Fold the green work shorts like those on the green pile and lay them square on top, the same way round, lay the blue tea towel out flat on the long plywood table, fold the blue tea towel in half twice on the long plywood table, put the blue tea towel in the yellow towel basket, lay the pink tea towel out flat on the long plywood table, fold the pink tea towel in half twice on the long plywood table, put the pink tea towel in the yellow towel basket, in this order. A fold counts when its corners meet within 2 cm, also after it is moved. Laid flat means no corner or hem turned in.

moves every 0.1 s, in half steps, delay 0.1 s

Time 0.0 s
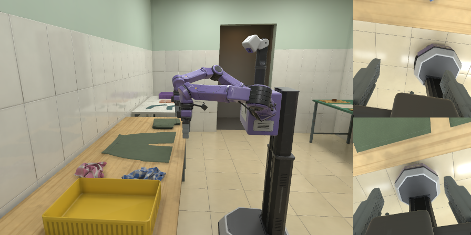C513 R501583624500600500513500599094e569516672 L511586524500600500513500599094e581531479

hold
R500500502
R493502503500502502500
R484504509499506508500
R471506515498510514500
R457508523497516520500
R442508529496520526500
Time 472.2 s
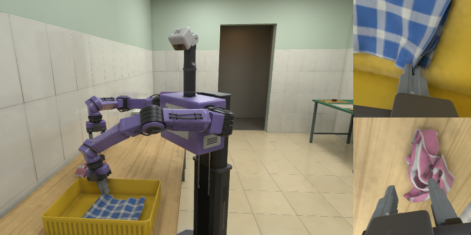C513 R394603533500600500410500456048e412560614 L418640478524597498405524518002e476549456

L500510502
L498514502
L497514504
L497514504
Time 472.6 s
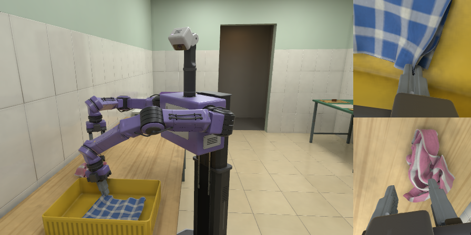C513 R394603533500600500410500456048e412560614 L418642479524597498405524518002e475549457

L497514504500502500500
L497516504
L497512504500502502510
L496508501501500504506
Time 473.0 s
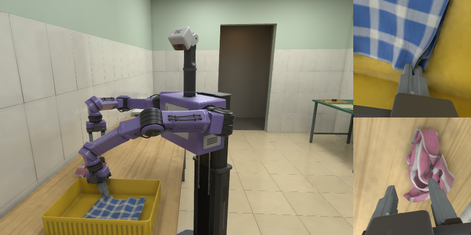C513 R394603533500600500410500456048e412560614 L417644479524597498405524519003e475551458

L494502501
L492500501501500506505
L489498502501500506511
L487498502501500508500
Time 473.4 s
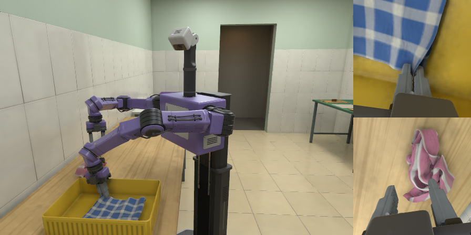C513 R394603533500600500410500456048e412560614 L416645479522598498404522519017e475552458

L486500502501500508500
L484500501501500508504
L482500501501500508500
L481500503501500508500
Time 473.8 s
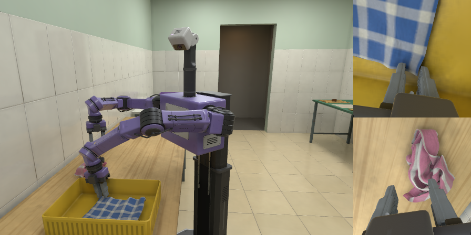C513 R394603533500600500410500456048e412560614 L414645480518598499403518519021e475551458

L481500503501500508500
L483500503501500508505
L484500501501500508500
L484500501501500508500
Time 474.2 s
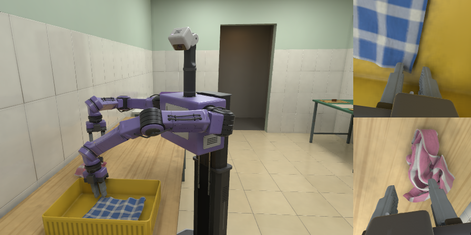C513 R394603533500600500410500456048e412560614 L411645480513599499403513519026e475551458

L482500501501500508500
L483500503
L487500502
L494498501499500504500
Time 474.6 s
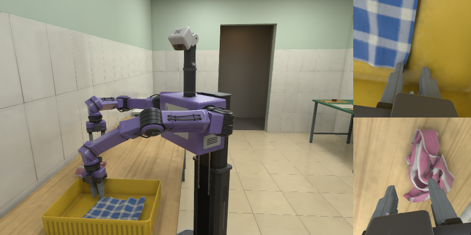C513 R394603533500600500410500456048e412560614 L408645480510600499402510519026e475552459

hold
hold
L500500500500500500500
hold
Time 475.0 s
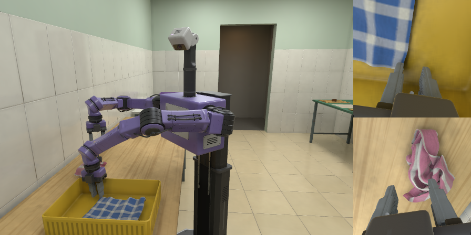C513 R394603533500600500410500456048e412560614 L408644481508600499402508519026e475551459

hold
hold
L500494500500500500503e501502494
L498484500500500500509
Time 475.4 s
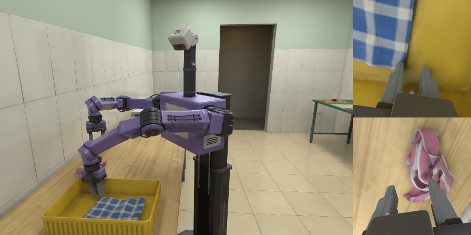C513 R394603533500600500410500456048e412560614 L408645481509600499402509519027e474552459

L496470499
L496458499500500500508
L498450498500502502500
L501444494501506504508
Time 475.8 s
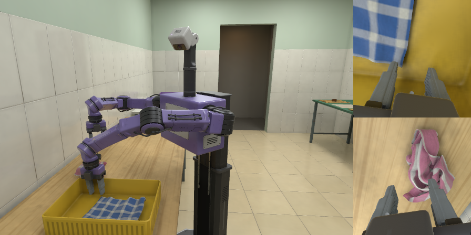C513 R394603533500600500410500456048e412560614 L407640481509600499402509519043e475550458

L504444487501510506500
L508444475501512506508
L515446462501512506500e528452454
L520446453501514506508e534454445
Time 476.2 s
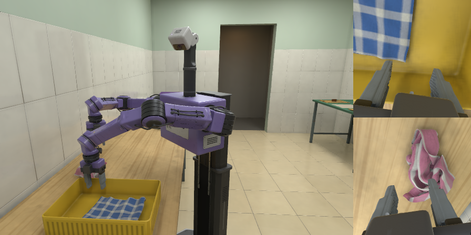C513 R394603533500600500410500456048e412560614 L408631477505600499403505525059e478541453

L526448444501514506500
L529452438501514506503
L526462444501510506500
L522472455501508504500
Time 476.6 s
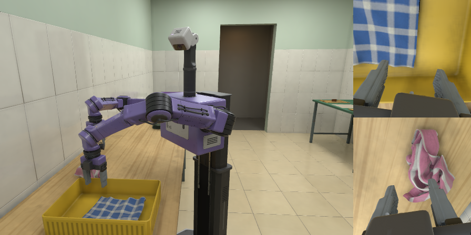C513 R394603533500600500410500456048e412560614 L412623468501600499405501531070e484534444

L515484472
hold
hold
hold
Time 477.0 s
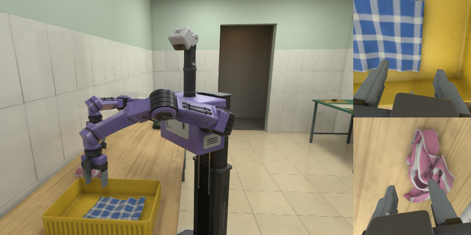C513 R394603533500600500410500456048e412560614 L414621465500600500406500533070e487532441

hold
L495498505500494500500
L492498513500486500500
L484496524500476500500
L476496532500466500500
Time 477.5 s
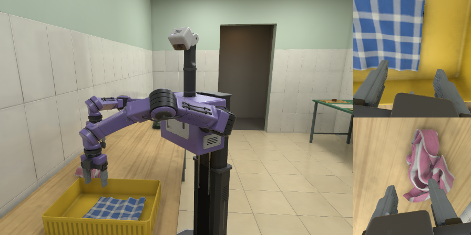C513 R394603533500600500410500456048e412560614 L413621466500600500404500528070e486532443

L471494540500460500500
L470494544500456500500e476508543
L470494544500454500500
L470496544500454500500
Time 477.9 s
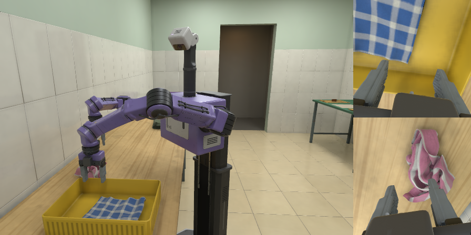C513 R394603533500600500410500456048e412560614 L409620472500600500400500509070e483532448

L476496536500462502500
L481498529500472502500
L489498516500482502500
hold
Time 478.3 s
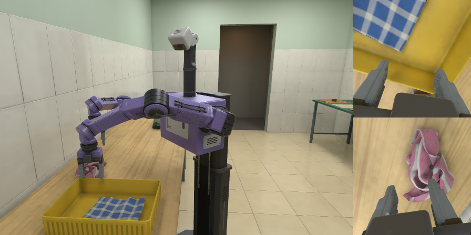C513 R394603533500600500410500456048e412560614 L405620478500600500401500488070e480533455

hold
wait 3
R500500498 L500500498
B500500498
R501500496 L501500496 B500500497
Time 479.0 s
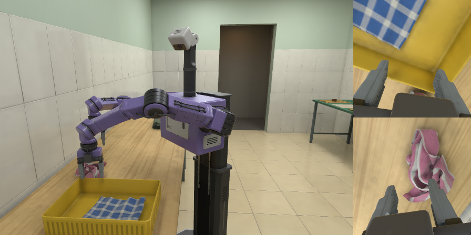C513 R394603533500600500410500456048e412560614 L405619478500600500401500486070e479533456

R501500496 B500500495
R501500494 L503500496 B500500495
R499500492500498500500 L505500495500498500500 B500500493
R500500490 L506500489 B500500492
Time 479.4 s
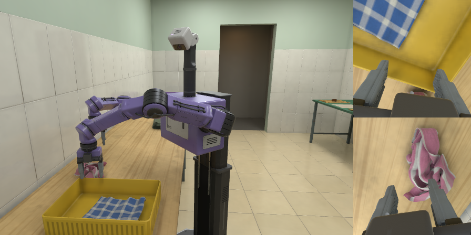C513 R394603534500600500410500457048e413560615 L404620479500600500401500487070e479533456

R500500488500496500500 L506500487500496500500 B500500491
R501500484 L507500483 B500500490
R501498480500496500500 L509498481500496500500 B500500489
R502498476500496500500 L510498477500494500500 B500500488
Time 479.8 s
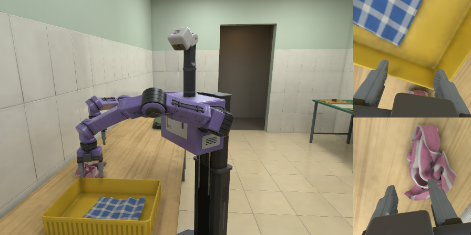C513 R394603535500600500409500458048e414561616 L403620480500600500401500489070e477532456

R500498474500494500500 L512498476500494500500 B500500487
R501500472500494500500 L515500474500494498500 B500500486
R501500470500492500500 L515500472500494500500 B500500485
R501500468500492500500 L515500470500492500500e510492475 B500500484
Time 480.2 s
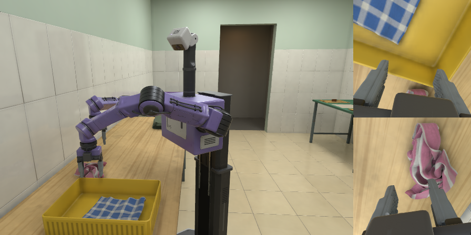C513 R394603537500600500409500459048e415561617 L403619481500600500401500489070e475530455

R502500464500492500500 L516500468500492500500 B500500483
R502500462500492502500 L516500466500492500500 B500500482
R501500460500492502500e484506465 L518500465500492500500 B500500482
R501500458500492500500e484508465 L519500461500490500500 B500500481
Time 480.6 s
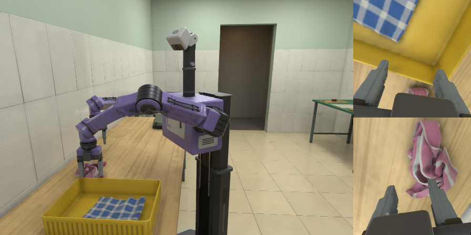C513 R394603538500600500408500460048e416561617 L402619482500600500400500490070e473529454

R502500456500490500500e482506460 L521500459500490500500 B500500480
R502500454500490500500e483508458 L520500457500490500500 B500500479
R502500452500488500500 L522500455500490500500 B500500478
R500500451500490500500 L522500453500490498500 B500500477
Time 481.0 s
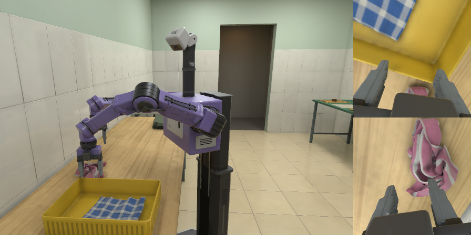C513 R394603539499600500408500461048e418562618 L402620483499600500400499491070e471527453

R501498449500488500500 L525500451500488498500 B500500477
R501498445500488500500 L523498449500488500500e522488465 B500500477
R502498443500488500500 L525500449500488500500e524486464 B500500477
R502500441500488500500 L526500446500488500500e523488463 B500500476
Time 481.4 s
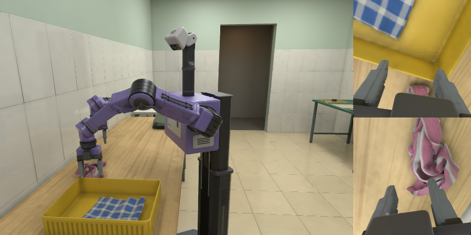C513 R393603540500600501408500461048e421562617 L401619484500600500400500492070e467524452

R502500441500488502500 L526498446500486500500e524484466 B500500475
R502500441500488502500 L526498446500486500500e524484466 B500500475
R502500441498486502500 L528500446498488500500e524484466 B500500475
R500500439498486500500 L526500444500488500500 B500500474
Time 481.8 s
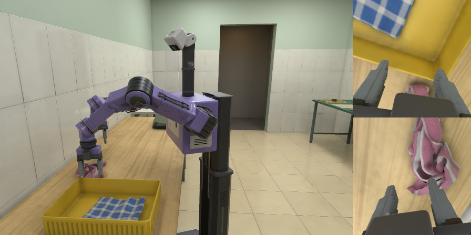C513 R394603540499600501408500462048e424562617 L401619485500600500400500492070e465521450

R501500437500486500500 L526500444500486500500 B500500474
R501500437500486500500 L526500442500486498500 B500500474
R501500435500486500500e485502445 L529500440500486500500 B500500474
R501498435500486500500e486508441 L529500440500486500500 B500500474
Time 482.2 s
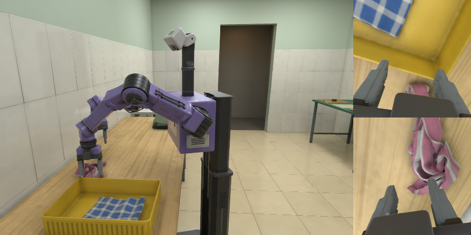C513 R394603541500600501408500462048e426562616 L401619485500600500400500492070e462519450

R501500435500486500500e487508443 L529500440500486500500 B500500475
R501498435500486502500 L529500440500486500500 B500500475
R501500435500486502500 L529500440500486498500 B500500474
R501500437500486502500 L528500442498486498500e528490464 B500500474
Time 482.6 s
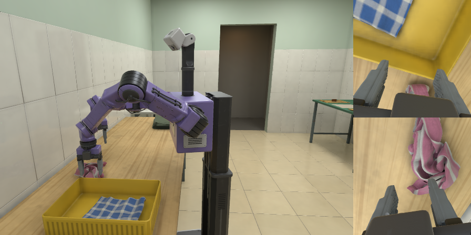C513 R394603540500600501408500462048e430563614 L401619485499600500400499492070e460517449

R501500437498486500500 L526498442498486500500 B500500475
R501500437498486500500 L528500442498486500500 B500500476
R501500437500486500500e491502444 L528500442500486500500 B500500476
R503500438500486500500e492506442 L528500442500486500500 B500500476
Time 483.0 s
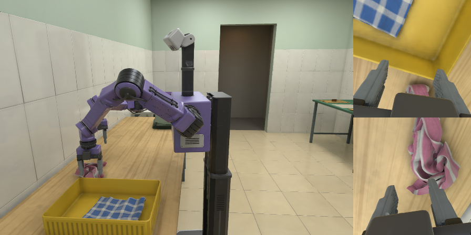C513 R393603540500600500408500462048e434563612 L401619485500600500400500492070e457514448

R502500440500488500500 L526500444500486500500 B500500477
R502500441500488502500 L526500446500488500500 B500500477
R500498441500488502500 L525500448500488500500e528494464 B500500478
R502498443500488502500 L525500448500488500500e528496464 B500500478
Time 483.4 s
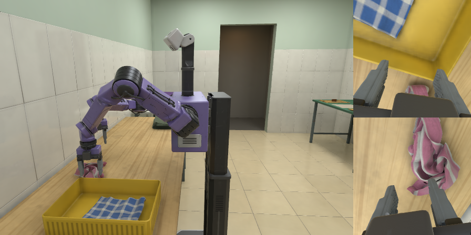C513 R394603540500600501408500462048e437563610 L401619485500600500400500492070e456513447

R502498443500488500500 L525500448500488500500e528496464 B500500479
R501500445500488500500 L523500449500488500500e528494468 B500500480
R501500447500488500500 L525500451498488498500e527494470 B500500481
R501500447498488500500 L522498453498488498500 B500500481
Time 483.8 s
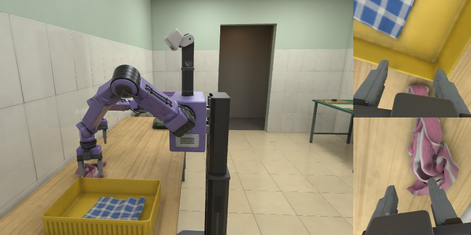C513 R394603539500600501408500461048e440563607 L402620484499600500400500492070e455512446

R500500451498490500500 L522500455500490498500 B500500482
R500500453500490500500 L520500457500490500500 B500500483
R502500456500490502500 L522500457500490500500 B500500484
R502500456500490502500e499500459 L519500459500490500500 B500500485
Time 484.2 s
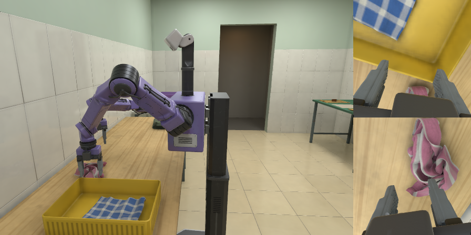C513 R393603539500600500408500461048e444562604 L402619483500600500400500491070e454511445

R501500458500490502500e500502462 L519500461500490500500 B500500486
R501500460500492500500e502504462 L518500465500492500500 B500500487
R502500464500492500500 L516500466500492500500 B500500488
R502500466500492500500 L516500468498492500500 B500500489
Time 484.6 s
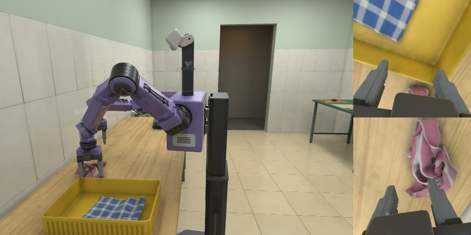C513 R393603538499600500408500460048e446562602 L402619482500600500401500490070e454510444

R501498468500492500500 L515500470 B500500491
R501500472500494500500 L513498474498494500500e517500483 B500500492
R500500474500494500500 L512500476500494500500e516502480 B500500493
R500500478 L512500480 B500500493
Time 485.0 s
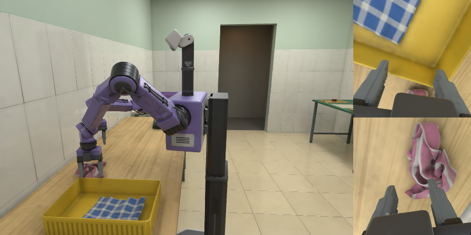C513 R394603536500600500409500459048e448562599 L403619481500600500401500489070e454510444

R499500480500496500500 L509500481500496500500 B500500494
R501500484 L507500485500496500500 B500500496
R500500486500496500500 L506500487 B500500497
R502500486 L506500489500496500500
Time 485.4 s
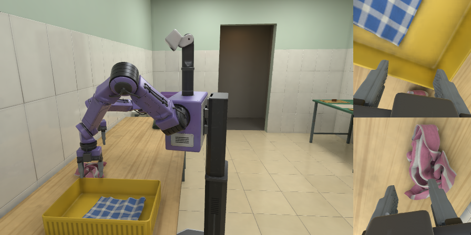C513 R393603535500600501409500458048e449561596 L404620480500600500401500488070e455510442

R502498488 L506500491
R502498490 L505500493
hold
L503498496
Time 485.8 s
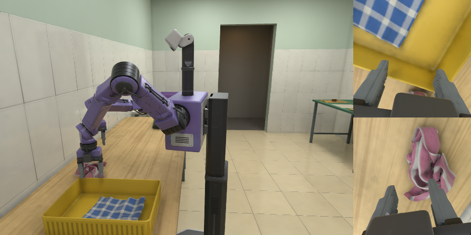C513 R394603533500600501410500457048e449561595 L404620479500600500401500487070e456509442

hold
R500500500
L500500500
R500500500500498500500
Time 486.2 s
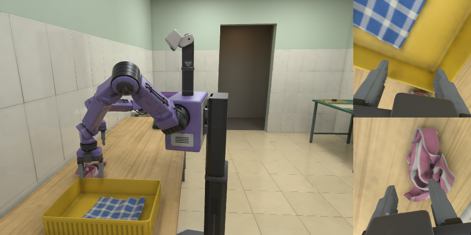C513 R394603533500600501410500457048e449561594 L404619478500600500401500487070e456509442

hold
hold
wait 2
L500498502500502500500
R501500504500502500500 L497496504500506500500
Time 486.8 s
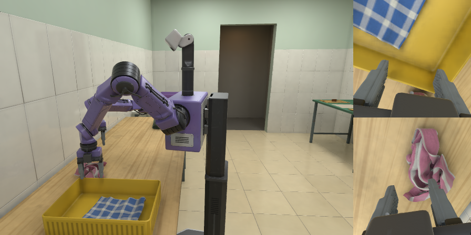C513 R394603533500600501410500457048e449561594 L404620478500600500401500487070e456509442

L495494505500510500500
R503500509500504500500 L495492507500514500500
R503500509500504500500 L492490509500518500497
R504500513500506500500 L492488511500522500500
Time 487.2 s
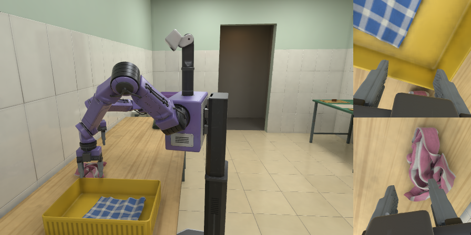C513 R394603534500600501409500458048e449561595 L404619479500600500400500492070e456509442

R504500513500506500500 L490486512500524500500
R503500517500506500500 L487484514500528500500e497510491
R503500517500508500500 L485482516500532500500e495512491
R505500519500508500500 L483480517500538500500e493514491
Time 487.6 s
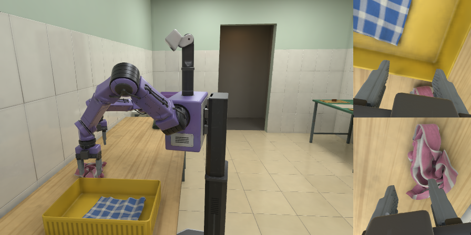C513 R394603536500600501408500461048e449561598 L402616481500600500400500506067e456510441

R506500521500510500500 L482478519500542500496e491512494
R506502521500510500500 L480476523500544500500e490512496
R506502523500510500500 L480476525500546500500e488512498
R506504523500510500500 L480478525500548500500e486514498
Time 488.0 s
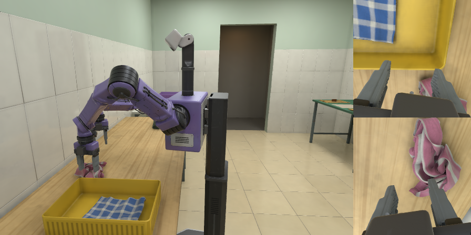C513 R395603539499600501406500465048e449561602 L399613484500600500404500528063e454512440

R506502525500510498500 L478480523500548500496
R506504523500510498500 L478480523500548500500
R506504523500510500500 L478482525500548500500
R504504523498512500500 L478484525500548500500
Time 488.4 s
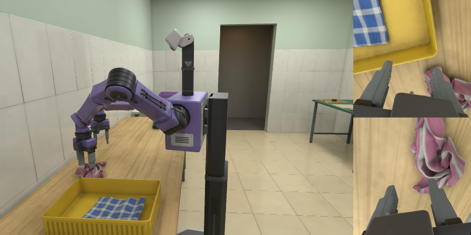C513 R396604543500600501404500471048e449561607 L395610488500600500416500554059e452514440

R504502523498512500500 L480486525500548500497e481516503
R504502523498512500500 L478488525500550500500
R505502521500510500500 L478490523500550500500
R505504521500510500500e503506521 L476490522500550502500
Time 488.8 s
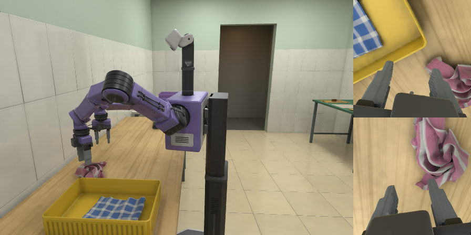C513 R397604546500600500403500476048e450561610 L392608491500600500431500572056e449516441

R504504523500512498500e503508519 L476492522499550504500
R504506523500512498500 L476492524499552506500
R502506523500512500500 L476494524497552506497
R503506521500512500500 L476492524497552508500
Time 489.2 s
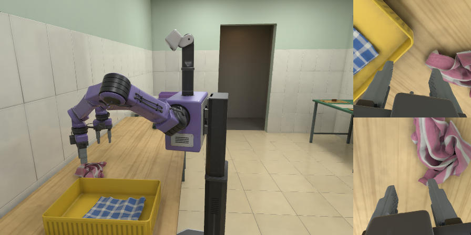C513 R397605550500600500401500483048e450562614 L388606495498600499456500590056e446519443

R503506521500512500500 L476494524497552508500
R505506521500512500500 L474494524499552508500e483514505
R505508521500512500500 L474494524497552506500e483516505
R503508521500512500500 L476496524497552506500
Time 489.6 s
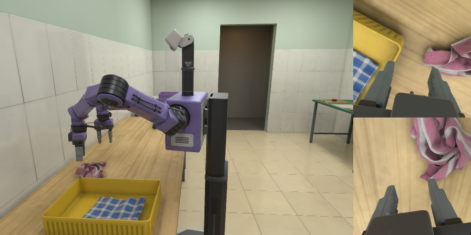C513 R398606553500600500401500490048e451562617 L384605499494600499483500599053e443520445

R503510521500512500500 L474496524497552506500
R503510521500512500500 L476496524497552508500
R503510521500512500500 L476496524497552508500
R503508519500512500500 L476496524497552508500
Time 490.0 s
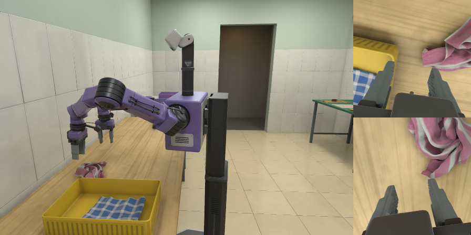C513 R398608556500600500400500495048e451563620 L381605502491600499507502600053e441522446

R503508519500512500500 L476496524499552506497e485518506
R503508519500512500500 L476498524499552506500e485520504
R503510517500512500500 L476498524497552506500e485520506
R503510517500512498500 L478500525495552505500e484518509
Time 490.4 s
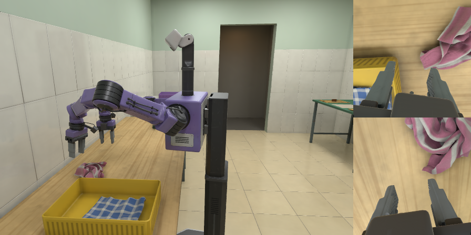C513 R398609559500600500400500502048e452563623 L377604506488599501535503594050e439524447

R503510517500512498500 L478500525493550505500
R501510518500512500500 L478500523493550505500
R501510516500512500500 L478500523493548505500
R499510516500512500500e504508511 L478502523493548505500
